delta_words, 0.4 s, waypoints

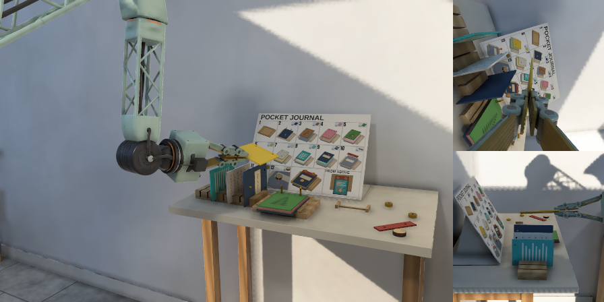R 28 241 1148, 73 16 66, 34 -93 -15, 3. Base. Camera 423, -1 19 98, 100 4 0

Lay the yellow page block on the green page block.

R right 62 down 51 near 49 tipnear 10 tipright 19 close 3 B500500500
